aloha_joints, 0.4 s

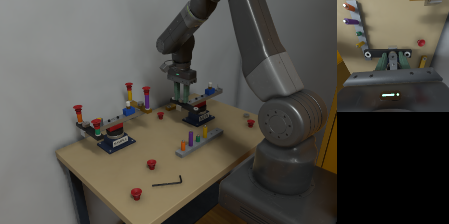R joints 7 40 89 0 51 81, 539 -122 937, 0 0 -100, 100 4 0, 33. Torso joints 487. Base. Camera -165 622 1380, 65 -62 -44, -70 -72 -2
[0.117, 0.706, 1.550, 0.001, 0.883, 1.411, 0.30, 0.487, 0.000, 0.000, 0.000]

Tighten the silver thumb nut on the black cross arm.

[0.117, 0.706, 1.549, 0.002, 0.887, 0.525, 0.30, 0.487, 0.000, 0.000, 0.000]
